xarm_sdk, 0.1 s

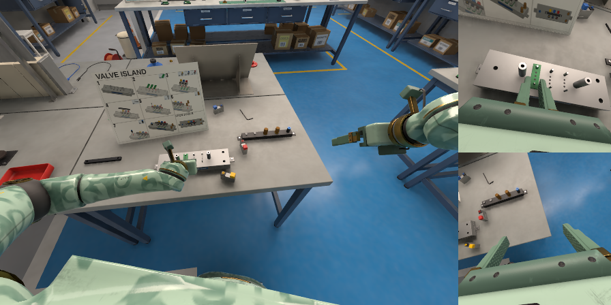R 510 -297 242, 54 12 -83, 20 -98 -1, 110. L 495 241 47, 70 19 -69, 26 -97 0, 17. Base. Camera 135 11 602, 61 9 -78, 15 -99 0
right.set_servo_cartesian([510.5, -297.2, 241.6, -179.1, -33.5, 11.2])
right.set_gripper_position(850)
left.set_servo_cartesian([495.2, 241.4, 46.6, 180.0, -46.6, 15.2])
left.set_gripper_position(129)
base.move(0.0, 0.0, 0.0)

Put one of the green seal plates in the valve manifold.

right.set_servo_cartesian([511.0, -297.0, 241.3, -179.1, -33.5, 11.2])
left.set_servo_cartesian([494.6, 241.2, 45.3, 180.1, -46.1, 15.1])
left.set_gripper_position(245)
base.move(-0.3, 0.2, 0.0)
